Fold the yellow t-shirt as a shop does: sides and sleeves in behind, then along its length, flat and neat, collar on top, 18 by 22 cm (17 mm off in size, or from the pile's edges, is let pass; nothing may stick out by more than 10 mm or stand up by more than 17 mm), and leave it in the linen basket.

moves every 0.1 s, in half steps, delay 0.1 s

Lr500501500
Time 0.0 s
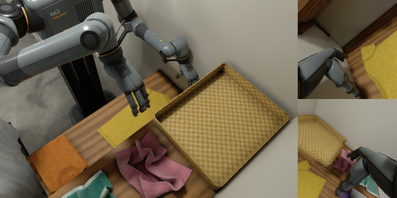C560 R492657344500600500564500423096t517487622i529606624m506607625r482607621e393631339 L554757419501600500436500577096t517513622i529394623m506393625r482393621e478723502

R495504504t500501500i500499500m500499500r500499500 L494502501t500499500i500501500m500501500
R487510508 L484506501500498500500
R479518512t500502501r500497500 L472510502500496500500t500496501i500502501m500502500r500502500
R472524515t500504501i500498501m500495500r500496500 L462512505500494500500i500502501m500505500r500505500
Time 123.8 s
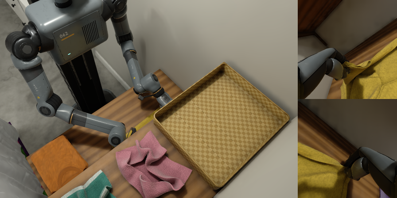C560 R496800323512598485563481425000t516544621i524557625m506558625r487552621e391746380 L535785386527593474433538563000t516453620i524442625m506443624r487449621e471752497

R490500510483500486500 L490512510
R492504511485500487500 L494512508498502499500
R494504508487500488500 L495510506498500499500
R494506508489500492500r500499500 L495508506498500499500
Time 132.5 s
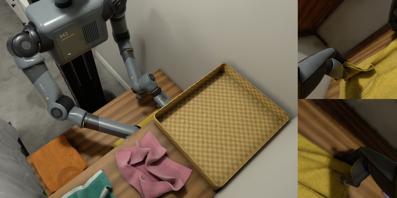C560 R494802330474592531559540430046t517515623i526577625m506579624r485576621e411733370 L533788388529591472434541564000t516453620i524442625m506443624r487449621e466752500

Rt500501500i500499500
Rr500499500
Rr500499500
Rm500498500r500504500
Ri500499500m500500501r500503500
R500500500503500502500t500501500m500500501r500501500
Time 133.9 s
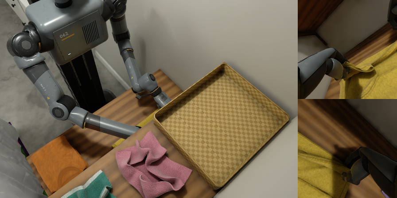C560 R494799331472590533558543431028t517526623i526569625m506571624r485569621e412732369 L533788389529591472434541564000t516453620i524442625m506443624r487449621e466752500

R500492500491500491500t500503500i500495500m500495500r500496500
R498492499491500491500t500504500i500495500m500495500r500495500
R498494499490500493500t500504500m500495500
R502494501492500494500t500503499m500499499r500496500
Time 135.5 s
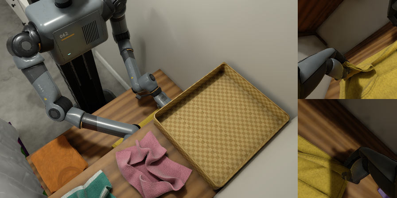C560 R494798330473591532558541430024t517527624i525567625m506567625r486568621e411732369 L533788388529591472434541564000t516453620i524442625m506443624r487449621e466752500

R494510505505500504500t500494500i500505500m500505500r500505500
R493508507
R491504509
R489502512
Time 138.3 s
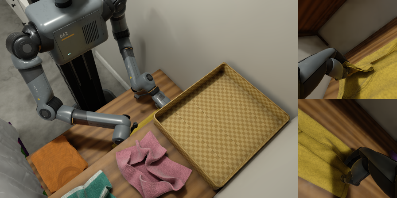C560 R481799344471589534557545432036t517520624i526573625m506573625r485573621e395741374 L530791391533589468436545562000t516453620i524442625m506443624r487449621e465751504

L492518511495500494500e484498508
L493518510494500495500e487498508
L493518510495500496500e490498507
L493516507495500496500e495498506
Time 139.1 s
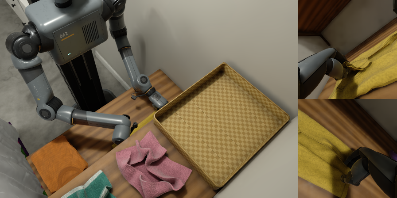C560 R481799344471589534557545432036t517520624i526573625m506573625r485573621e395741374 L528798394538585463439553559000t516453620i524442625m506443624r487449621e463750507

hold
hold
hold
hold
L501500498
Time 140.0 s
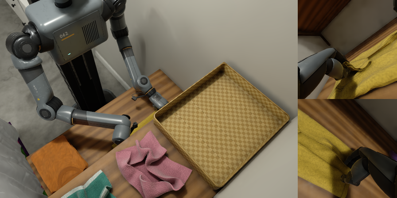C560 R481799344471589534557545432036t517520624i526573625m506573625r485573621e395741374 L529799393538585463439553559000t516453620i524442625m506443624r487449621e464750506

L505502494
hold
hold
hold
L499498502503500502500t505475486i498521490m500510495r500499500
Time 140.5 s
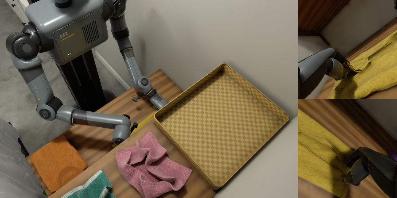C560 R481799344471589534557545432036t517520624i526573625m506573625r485573621e395741374 L530799392538585463439553559000t516453620i524442625m506443624r487449621e465751505

L499496502505500506500t503489495i499512495m500505498r500496500
L497496500509498509500t501508502i500500499m500498500r499492500
L496498502512496511500t501513503i500499500m500498501
L494498501514494515500t501520503i501493500m500492500r499491500
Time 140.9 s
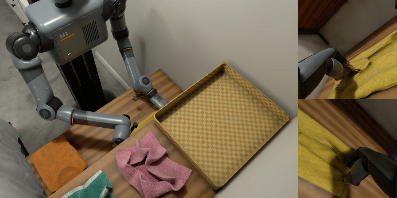C560 R481799344471589534557545432036t517520624i526573625m506573625r485573621e395741374 L529799393534588468436547561000t516456621i525442624m506442624r487443621e466751504

L495498504516494516500t501513502i500496500m500497500r500497500
L493496503517494517500t500509501i501493500m500494500r499493500
L493496503516496519500t500502500i500498500m500498500r500497500
L493498503514496518500t500506500i501493500m500493500r499492500
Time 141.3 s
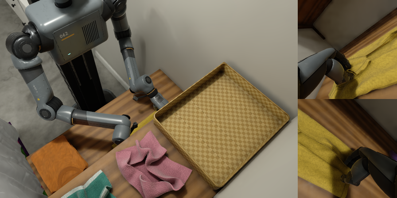C560 R481799344471589534557545432036t517520624i526573625m506573625r485573621e395741374 L528798394524595479428531562020t517472624i525436624m506436624r486436621e470751503

L494498505514494518500t500501500i500498500m500498500r500498500
L492496504514494518500t500506500i501493500m500493500r499493500
L492496504514496518500t500502500i500498500m500498500r500498500
L491496506516496516500t500507500i501493500m500493500r499493500
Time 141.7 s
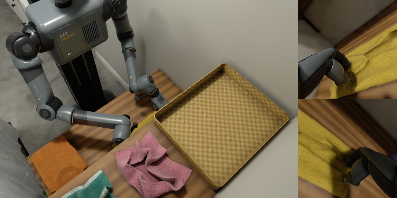C560 R481799344471589534557545432036t517520624i526573625m506573625r485573621e395741374 L526798395513599489423517562027t517475624i525431624m506432624r485431621e472751501

L490498507514494515500t500502500i500499500m500498500r500498500
L491498506511494515500t500507500i501494500m500493500r499494500
L494496505509496514500r500495500
L498498503507498507500
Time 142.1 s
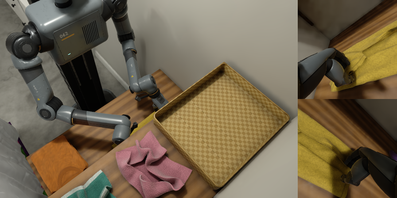C560 R481799344471589534557545432036t517520624i526573625m506573625r485573621e395741374 L523798397499600500420500560040t517481624i526425625m506424625r485425621e474752497

L499498502503498502500i500498500
hold
L500500500
hold
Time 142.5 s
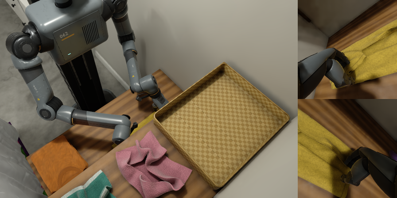C560 R481799344471589534557545432036t517520624i526573625m506573625r485573621e395741374 L523798397497600502419497559046t517484624i526422625m506422624r485422621e474752496

Ri500501500 L500498500
R500496500498500499500 L500492500
R500490500495500496500t500499500m500501500r500501500 L500486503498500499500
R500488500494500495500 L499480504497500498500
R500488500493500493500i500501500m500501500r500501500 L499474504498500496500
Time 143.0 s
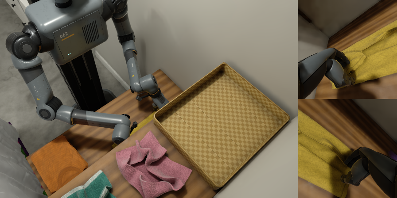C560 R481798344473591532558542431037t517520624i526574625m506573625r485574621e394742374 L523796398498600501419497559046t517484624i526422625m506422624r485422621e474752497

R502492501488500489500m500501500 L499472504498500496500
R502496501484500488500t500499500i500501500m500501500r500501500 L500470507498500496500
R503498500482500487500 L502468511496500495500
R504500498482500484500t500498500i500501500m500501500r500501500 L503468512495500494500
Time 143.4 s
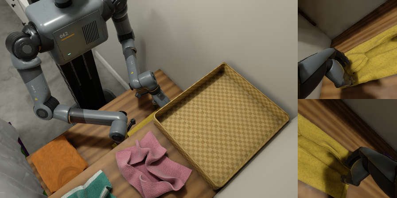C560 R482797344480595524561531427038t517519624i526574625m506574625r485574621e389744376 L523789399501600499419501559046t517484624i526422625m506422624r485422621e473752499

R508502499480500483500t500499500 L507468515496500492500
R510504497480500483500t500499500i500501500m500501500r500501500 L512470518496500492500
R512504497482500484500 L513472519495500494500
R512506497483500486500t500499500i500501500m500501500r500501500 L515476521495500494500
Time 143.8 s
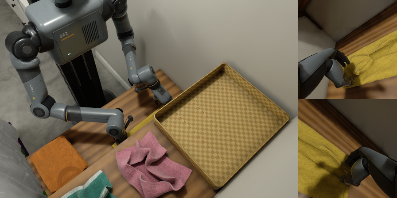C560 R484797343490599511564515424040t517518624i526575625m506575625r485575621e385745378 L525783402506600496419507559046t517484624i526422625m506422624r485422621e472751502

R511508495483502486500 L515478521496500495500
R511510495485502487500r500501500 L513480519496500495500
R511510495488500489500 L511486515498500496500
R508508496490500493500 L511488513498500496500
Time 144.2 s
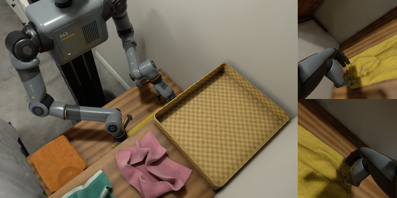C560 R487799342502600498564497423042t516518624i526576625m506576625r485576621e383747381 L528778406510599492420513558046t517484624i526422625m506422624r485422621e472749508

R504504498495500496500
hold
hold
R499496502500496500500t500498500i500502500m500502500r500501500
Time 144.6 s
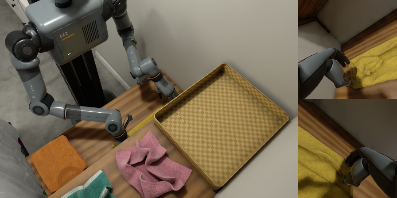C560 R488800341504600495564493423042t516518624i526576625m506576625r485577621e382747381 L529777408511599492420514558046t517484624i526422625m506422624r485422621e472749509

R501494506500494500500t500497500r500502500 L499500502
R503492507502492501500t500497500i500503500m500503500r500503500
R501492508502490501500
R503490510502490501500t500496500i500504500m500504500r500504500
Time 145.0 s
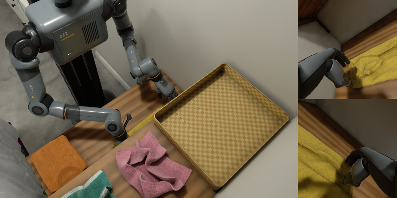C560 R489799342504600496568494427047t516515624i526579625m506579625r485579621e381746380 L529777408511599492420514558046t517484624i526422625m506422624r485422621e472749509

R502492511502488501500t500498500i500502500m500502500r500502500
R502492511502488501500t500495500i500504500m500504500r500505500
R502496514502488501500t501498500i500502500m500502500r500502500
R504496515502486501500t501494500i501506500m500506500r499506500
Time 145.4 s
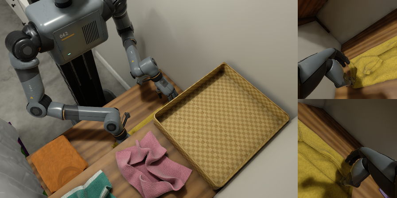C560 R489797345504600497574495433054t516511624i527582625m506582625r484583621e380746379 L529777408511599492420514558046t517484624i526422625m506422624r485422621e472749509

R503498512500484503500t500498500i500502500m500502500r500501500
R505500511502482504500t500493500i501506500m500506500r499506500e497488480
R505502511503482502500t500498500i500502500m500502500r500502500e498488479
R505502511502484501500t500493500i501507500m500507500r499507500
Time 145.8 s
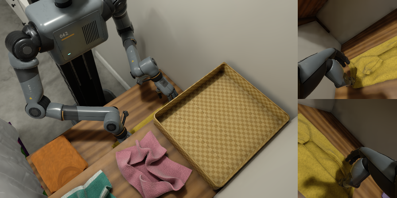C560 R490797347502600498582498442065t517506624i527587625m506587625r484587621e380744375 L529777408511599492420514558046t517484624i526422625m506422624r485422621e472749509

R502502511502486501500t500497500i500502500m500503500r500502500 L500500500
R505502511502486501500t500493500i501506500m500506500r499506500
R503504510502488504500t500496500
R503508507503494507500
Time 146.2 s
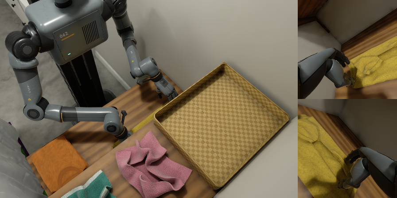C560 R491798350501600500587499451076t517500624i528593625m506593625r483593621e380743373 L529777408511599492420514558046t517484624i526422625m506422624r485422621e472749509

R501510506504498508500t500499500
R500510507505500506500
R497510508504500505500
R496512509
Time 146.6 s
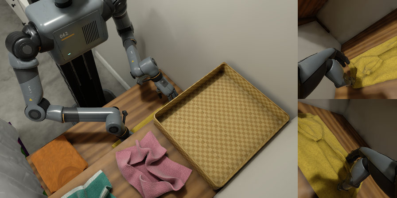C560 R490800351496600503588505453080t517498624i528595625m506595625r483595621e382742373 L529777408511599492420514558046t517484624i526422625m506422624r485422621e472749509

R495514511498500499500
R493516510498500496500
R493514510498500496500
R493512507497500493500
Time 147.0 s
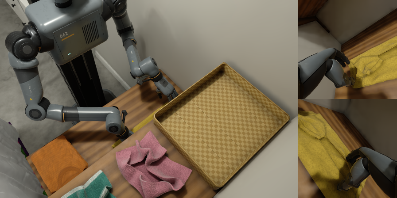C560 R489803353496600502588504453080t517498624i528595625m506595625r483595621e380744375 L529777408511599492420514558046t517484624i526422625m506422624r485422621e472749509

R495512506497500493500
R496510502496500495500
R499508502496500495500
hold
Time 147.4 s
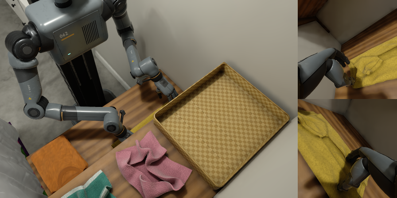C560 R488804354500600499588499453080t517498624i528595625m506595625r483595621e378744377 L529777408511599492420514558046t517484624i526422625m506422624r485422621e472749509

hold
hold
R494504501500504500500t501500500i500501500m500501500r500501500
R488504503500508500500m500501499
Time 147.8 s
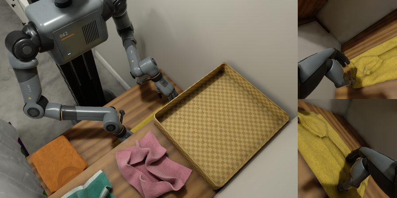C560 R488805354502600499588498452080t516498624i528595625m506595625r483595621e378745377 L529777408511599492420514558046t517484624i526422625m506422624r485422621e472749509

R483504507501512498500t501499500m500501499
R480504508500514500500
R477504508500514500500
R476504510500516500500
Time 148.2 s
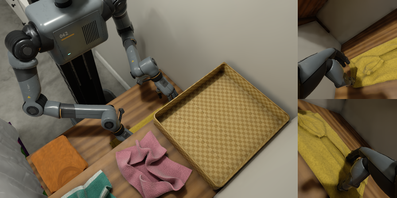C560 R485805356502600499584498445082t517498624i528596625m506596624r483596621e375746380 L529777408511599492420514558046t517484624i526422625m506422624r485422621e472749509

R475504511500516500500m500500501
R476504512500516500500
R476504512500518500500t500499500
R478504514500518500500m500499500
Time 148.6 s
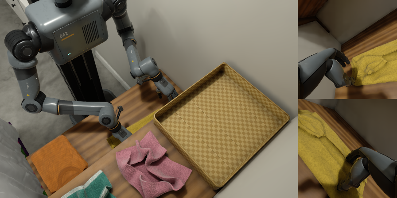C560 R480805358502600499576498435082t517498624i528596625m506597625r483596621e371749387 L529777408511599492420514558046t517484624i526422625m506422624r485422621e472749509

R479504512500516500500
R480504510500514500500t500499500e489504515
R483504510499512502500m500499500
R487504508499510502500
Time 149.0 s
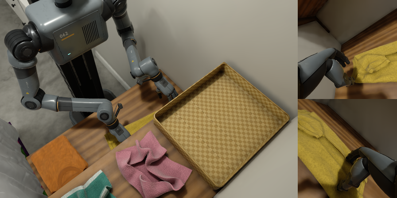C560 R476805361502600498569497427082t517498624i528596625m506596625r483596621e369750391 L529777408511599492420514558046t517484624i526422625m506422624r485422621e472749509

R491504506m500499500
hold
Rm500499500
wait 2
R495504504500504500500m500499500
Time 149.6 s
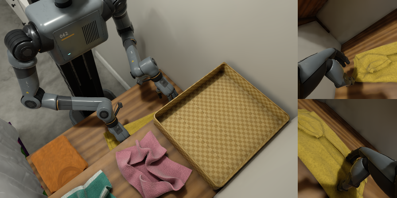C560 R475805361501600498567498426082t517497624i528596625m506596624r483596621e369750392 L529777408511599492420514558046t517484624i526422625m506422624r485422621e472749509

R490504507500508500500
R487504511500510500500t501499499
R486504512500512500500
R483504513500514500500
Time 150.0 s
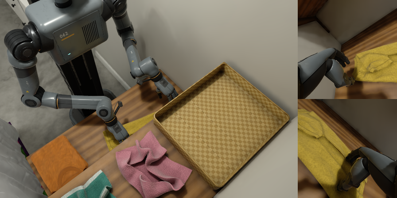C560 R473805363502600498562498422082t517497623i528596625m506596624r483596621e368751395 L529777408511599492420514558046t517484624i526422625m506422624r485422621e472749509

R481504516500516500500
R482504519500516500500t500499500
R483504520500516500500
R482504522500518500500
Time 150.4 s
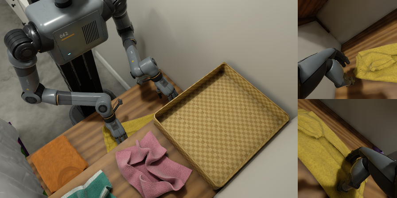C560 R470805366502600498554498416082t517497623i528596625m506596624r483596621e367751399 L529777408511599492420514558046t517484624i526422625m506422624r485422621e472749509

R482504522500518500500t500500501
R481504523500518503500
R481504523500518503500
R484504523500518500500
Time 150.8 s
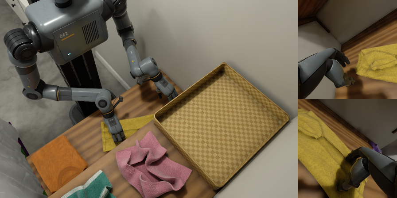C560 R466805372501600498541498409082t517497624i528596625m506596624r483596621e366752407 L529777408511599492420514558046t517484624i526422625m506422624r485422621e472749509

R486504522500518500500
R486504522500518500500
R488504521500516500500r500496500
R489504519499514502500r500495500
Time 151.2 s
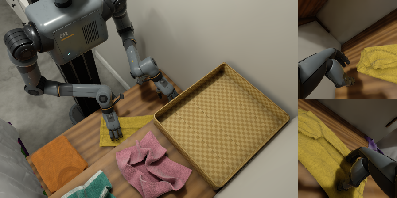C560 R463805376502600498529498404082t517498624i528596625m506596624r483595621e366752413 L529777408511599492420514558046t517484624i526422625m506422624r485422621e472749509

R492504519499512502500e503500510
R493506517500512500500e502500501
R493506513500510500500e501500496
R494504508
